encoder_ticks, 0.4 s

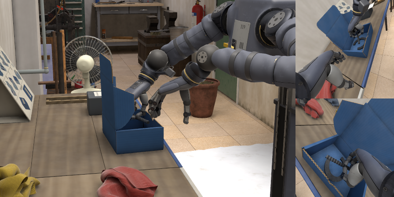R joints 51 30 -70 117 28 -82 56, 479 -30 891, 0 0 -100, 94 35 0, 0, tips 17 37 105, 19 56 108, 7 45 63, -10 43 56, -22 42 51. L joints 42 75 -50 135 66 -52 16, 419 203 967, 6 -6 -100, -73 68 -9, 79, tips 15 0 124, 21 -94 125, 4 -94 126, -13 -95 122, -27 -94 107. Torso joints 708. Base. Camera 817 1547 1372, -23 -94 -24, -97 24 0
2624,2390,1255,3381,2372,1115,2681,0,17,37,105,19,56,108,7,45,63,-10,43,56,-22,42,51,2528,2899,1474,3578,2804,1457,2226,79,15,0,124,21,-94,125,4,-94,126,-13,-95,122,-27,-94,107,708,0,0,2048

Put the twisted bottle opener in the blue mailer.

2575,2395,1211,3328,2304,1201,2692,0,22,61,89,26,30,85,7,45,63,-11,43,56,-21,41,52,2528,2899,1474,3579,2804,1457,2227,79,15,0,124,21,-94,125,4,-94,125,-13,-95,122,-27,-96,107,708,0,0,2048
